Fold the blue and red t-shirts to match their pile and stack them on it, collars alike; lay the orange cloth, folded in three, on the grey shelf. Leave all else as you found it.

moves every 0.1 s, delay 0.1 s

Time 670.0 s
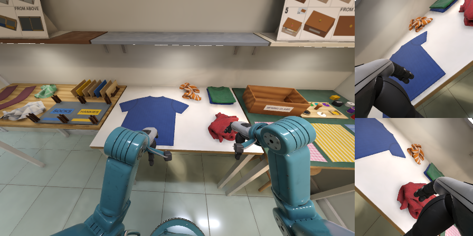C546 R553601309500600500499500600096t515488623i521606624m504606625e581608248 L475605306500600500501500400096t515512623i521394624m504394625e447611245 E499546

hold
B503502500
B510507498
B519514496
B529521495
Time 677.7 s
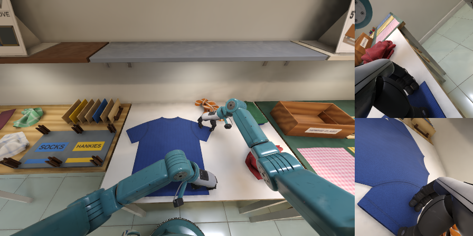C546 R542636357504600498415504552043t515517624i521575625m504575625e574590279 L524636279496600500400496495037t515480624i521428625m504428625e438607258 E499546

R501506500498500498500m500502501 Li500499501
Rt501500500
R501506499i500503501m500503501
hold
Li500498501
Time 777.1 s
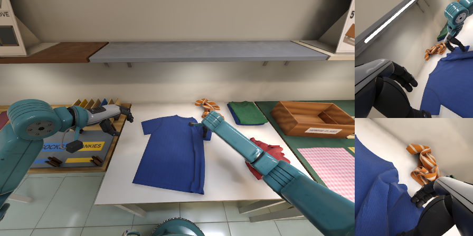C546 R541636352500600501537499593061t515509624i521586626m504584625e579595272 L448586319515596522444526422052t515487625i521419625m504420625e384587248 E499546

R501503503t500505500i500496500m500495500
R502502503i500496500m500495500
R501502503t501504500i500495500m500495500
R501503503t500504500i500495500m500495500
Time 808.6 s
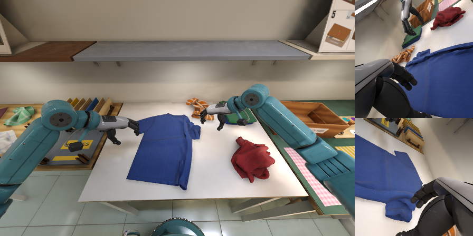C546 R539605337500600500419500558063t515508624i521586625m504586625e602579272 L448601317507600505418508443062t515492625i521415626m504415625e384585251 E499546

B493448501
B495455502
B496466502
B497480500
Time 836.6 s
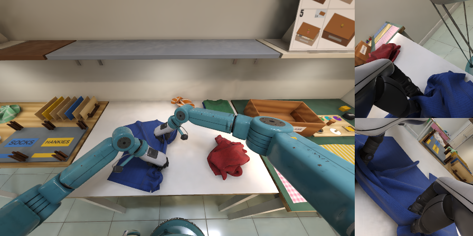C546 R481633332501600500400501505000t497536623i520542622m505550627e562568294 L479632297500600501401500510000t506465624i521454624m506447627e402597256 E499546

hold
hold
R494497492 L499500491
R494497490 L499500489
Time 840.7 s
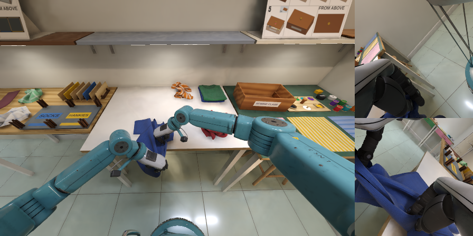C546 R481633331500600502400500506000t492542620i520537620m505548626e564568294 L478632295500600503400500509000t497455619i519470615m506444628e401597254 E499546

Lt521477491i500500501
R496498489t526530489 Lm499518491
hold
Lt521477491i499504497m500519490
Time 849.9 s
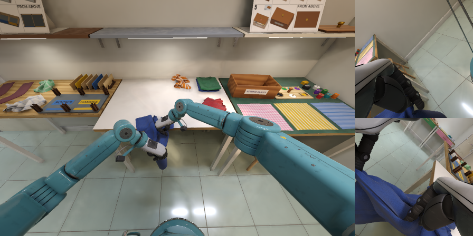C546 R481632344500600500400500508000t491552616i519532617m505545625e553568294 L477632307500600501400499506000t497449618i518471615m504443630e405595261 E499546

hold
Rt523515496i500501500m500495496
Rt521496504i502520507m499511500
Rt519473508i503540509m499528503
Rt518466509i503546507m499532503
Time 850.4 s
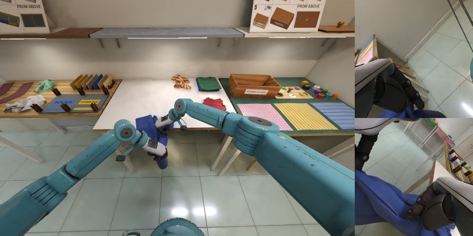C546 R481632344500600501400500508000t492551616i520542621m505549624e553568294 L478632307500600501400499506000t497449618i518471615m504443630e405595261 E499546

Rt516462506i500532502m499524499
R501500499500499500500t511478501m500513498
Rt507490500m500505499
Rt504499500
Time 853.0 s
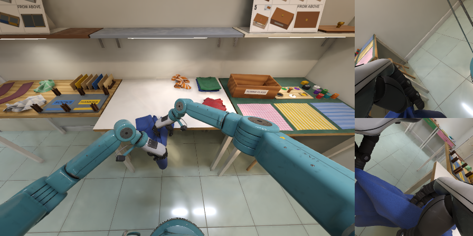C546 R481632343500600500400500507052t515513624i521580626m504581626e552568294 L477632307500600501400499506000t497449618i518471615m504443630e405595261 E499546

R498505498
R498506498
R497508498
R497508498
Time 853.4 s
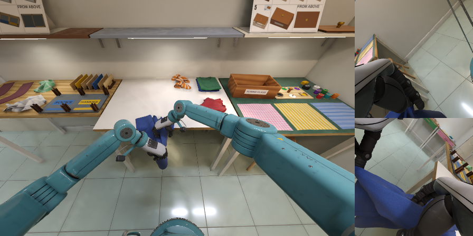C546 R480635343500600500400500507052t515513624i521580626m504581626e551570293 L477632307499600501400499506000t497449618i518471615m504443630e405595261 E499546

R497508497
R498507498
R498505498
R498503498
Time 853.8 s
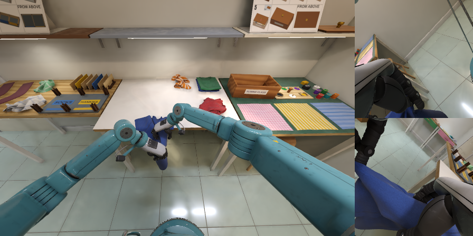C546 R479639342500600500400500507052t515513624i521580626m504581626e549571292 L477632307499600501400499506000t497449618i518471615m504443630e405595261 E499546

R499502499
hold
hold
hold
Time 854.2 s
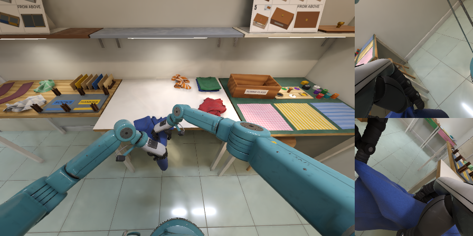C546 R479639342500600500400500507052t515513624i521580626m504581626e548571292 L477632307500600501400499506000t497449618i518471615m504443630e405595261 E499546

Rt500505500i500495500m500495500
hold
Rt500505500i500495500m500495500
Rt500504500i500494500m500495500
Rt500504500i500494500m500495500
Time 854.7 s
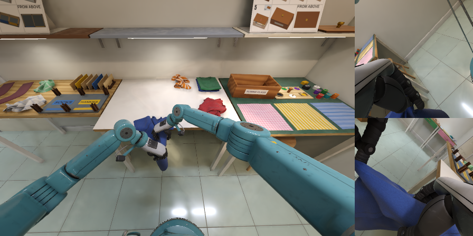C546 R479639342500600500400500507041t515518624i521574626m504575626e548571292 L477632307500600501400499506000t497449618i518471615m504443630e405595261 E499546

Rt500504500i500494500m500494500
Rt500504500i500494500m500494500
Rt500504500i500494500m500494500
Rt500504500i500494500m500494500
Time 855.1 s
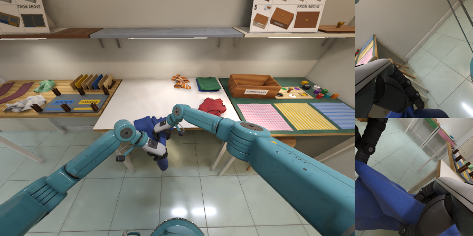C546 R479639342500600500400500507030t515522624i521566626m504568626e548571292 L477632307500600501400499506000t497449618i518471615m504443630e405595261 E499546

Rt500504500i500494500m500494500
Rt500504500i500494500m500494500
Rt500505500i500494500m500494500
Rt500505500i500494500m500494500
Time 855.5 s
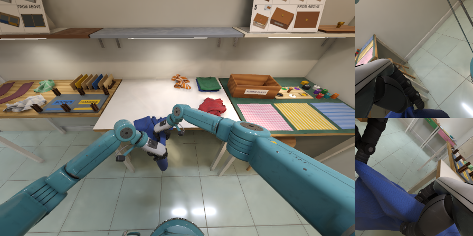C546 R479639342500600500400500507019t516527624i521560626m504561626e548571292 L477632307500600501400499506000t497449618i518471615m504443630e405595261 E499546

Rt500505500i500493500m500494500
Rt500505500i500493499m500494499
Rt500505500i500493499m500493499
Rt499505500i500493499m500494500
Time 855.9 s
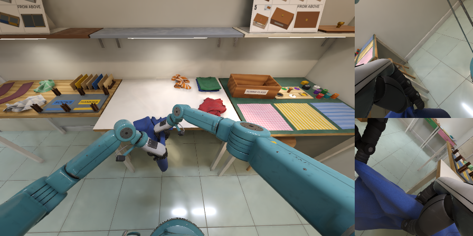C546 R479639342500600500400500507007t516532625i521553626m504555626e548571292 L477632307500600501400499506000t497449618i518471615m504443630e405595261 E499546

Rt499506500m500494500
Rt500507499i500495498m500493499
Rt500504499i500497499m500497499
Rt501517495i499490496m501493496
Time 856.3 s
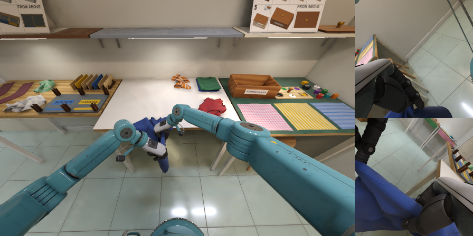C546 R479639342500600500400500507004t515531626i522549625m504551627e548571292 L477632307500600501400499506000t497449618i518471615m504443630e405595261 E499546

Rt502529489i497483492m501490494
Rt504537484i496478489m501487493
hold
hold
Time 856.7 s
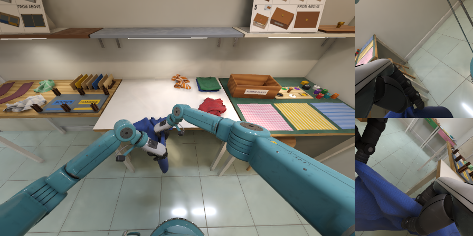C546 R479639342500600500400500507001t516533625i522549625m508550626e548571292 L478632307500600501400499506000t497449618i518471615m504443630e405595261 E499546

Rt503535484
hold
hold
hold
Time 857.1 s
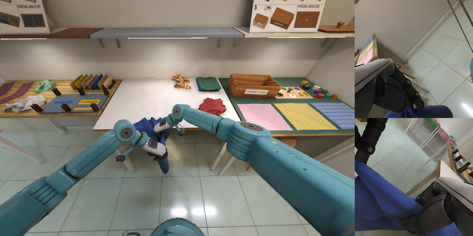C546 R479639342500600500400500507001t516533625i522549625m509550626e548571292 L478632307500600501400499506000t497449618i518471615m504443630e405595261 E499546

hold
hold
hold
hold
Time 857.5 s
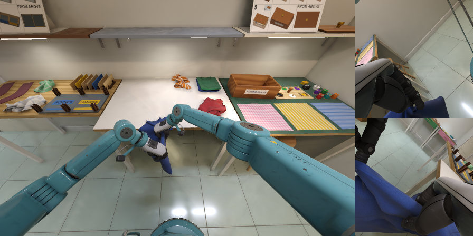C546 R479639342500600500400500507001t516533625i522549625m509550626e548571292 L478632307500600501400499506000t497449618i518471615m504443630e405595261 E499546

hold
hold
hold
hold
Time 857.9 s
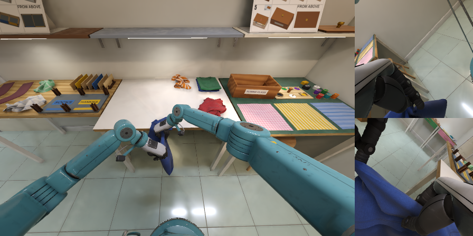C546 R479639342500600500400500507001t516533625i522549625m509550626e548571292 L478632307500600501400499506000t497449618i518471615m504443630e405595261 E499546

hold
hold
hold
hold
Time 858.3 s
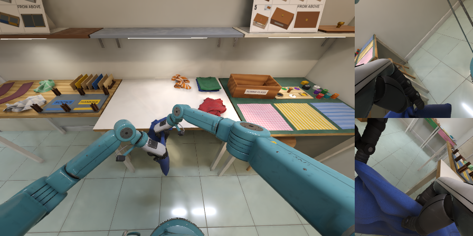C546 R479639342500600500400500507001t516533625i522549625m509550626e548571292 L478632307500600501400499506000t497449618i518471615m504443630e405595261 E499546

hold
hold
hold
hold
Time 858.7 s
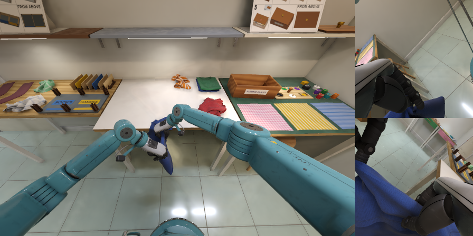C546 R479639342500600500400500507001t516533625i522549625m509550626e548571292 L478632307500600501400499506000t497449618i518471615m504443630e405595261 E499546

hold
hold
hold
hold
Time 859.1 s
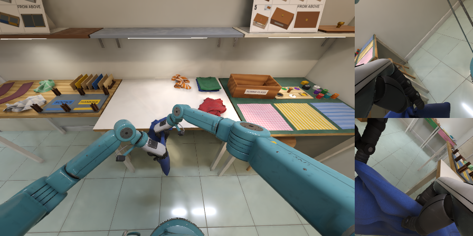C546 R479639342500600500400500507001t516533625i522549625m509550626e548571292 L478632307500600501400499506000t497449618i518471615m504443630e405595261 E499546

hold
hold
hold
hold
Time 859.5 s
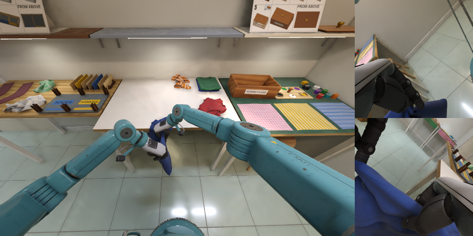C546 R479639342500600500400500507001t516533625i522549625m509550626e548571292 L478632307500600501400499506000t497449618i518471615m504443630e405595261 E499546

hold
hold
hold
hold
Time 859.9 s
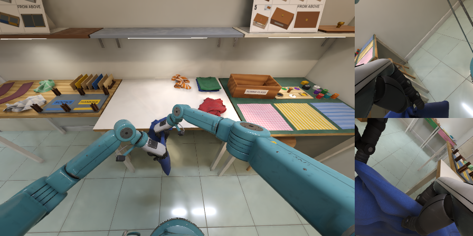C546 R479639342500600500400500507001t516533625i522549625m509550626e548571292 L478632307500600501400499506000t497449618i518471615m504443630e405595261 E499546

hold
hold
hold
R500499498 L501501495
R500498498 L501503493
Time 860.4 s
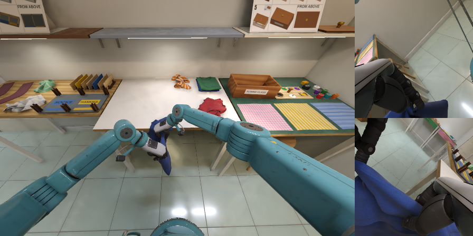C546 R478639342500600500400500507001t516533625i522549625m509550626e548571292 L478632307500600501400500506000t497449618i518471615m504443630e405595261 E499546

R501497497 L501504490
R501497496 L501505489
R501497497 L501505490
R500497497 L501504491
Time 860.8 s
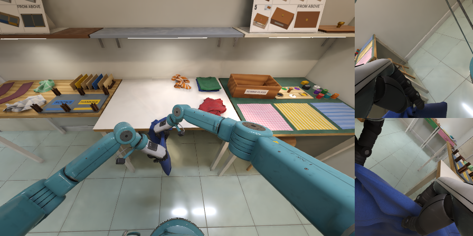C546 R479639341500600500400500507001t516533625i522549625m509550626e550571292 L478634305500600502400500506000t497449618i518471615m504443630e404596259 E499546

hold
L502501492
hold
hold
hold
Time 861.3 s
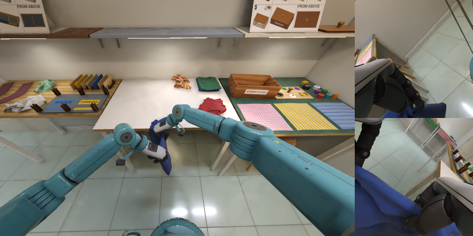C546 R479638341500600500400500507001t516533625i522549625m509550626e550571292 L478635305500600502400500506000t497449618i518471615m504443630e404596259 E499546

B493500500
B479500500
B466500500
L502500488498502500500 B463500500
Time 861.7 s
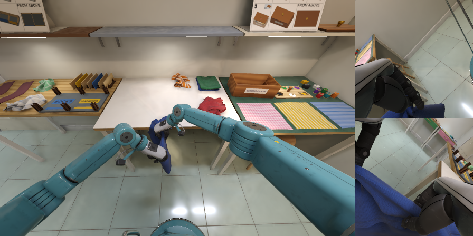C546 R479638341500600501400500507001t512534625i522549625m509551627e550571289 L478635305500600502400500505000t497449618i518471615m504443630e404596256 E499546

R499498490t510533485 B470500500
Rt519529489 Lt518484493 B485500500
Ri498490494 L499500501
Lt517484493
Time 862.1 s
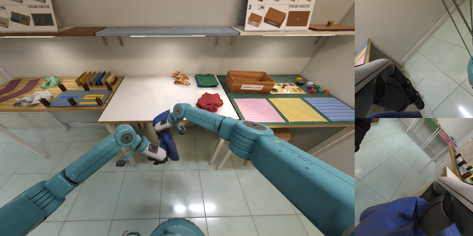C546 R480638343500600502400500508000t494545618i519535619m508549626e550571293 L478635304500600500400500507000t500446617i518471615m505446629e404597259 E499546

Lt515513507i503479510m499503496
hold
Lt515502503i502488506m500508495
Lt512483493i499509495m501514492
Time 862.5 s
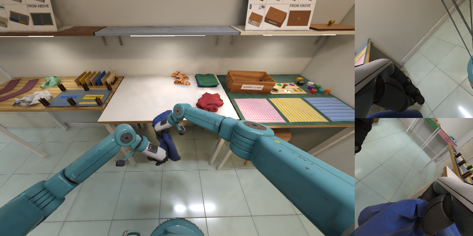C546 R480638342500600501400500508000t494546618i519535619m508549626e550571293 L478635303500600500400500507000t509454622i521454624m504445628e404597259 E499546

Lt507483493i499510495m501511494
Lt506492497i500503499m500507497
Lt505502500i501497501m500504498
Lt504504500i500495502
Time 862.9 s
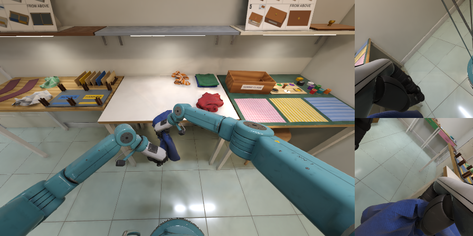C546 R480638342500600501400500508000t494546618i519535619m508549626e550571293 L478635303500600500400500507000t511452622i522455623m504446627e404596259 E499546

R500499499500500500500
hold
Lt504502501m500503499
Lt503501501
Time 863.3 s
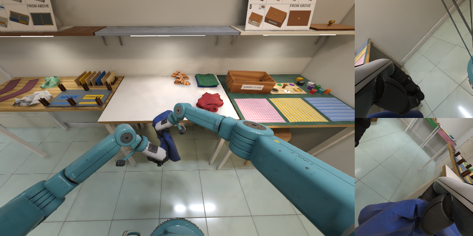C546 R480638344501600501400500509000t495546618i519535619m508549626e550571293 L478635304500600500400500507000t511455621i522454624m504447627e404597259 E499546

hold
Lt503502500i501497501
hold
hold
